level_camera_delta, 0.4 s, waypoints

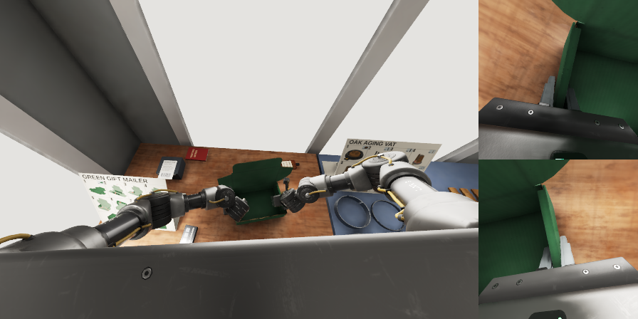R 206 826 291, -4 93 36, 98 -3 18, 10. L -27 829 249, -9 94 32, 99 4 16, 15. Base. Camera 848, 0 84 54, 100 0 0

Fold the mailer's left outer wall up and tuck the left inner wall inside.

R500503501502500498498 L498499503504499502500 B499500500
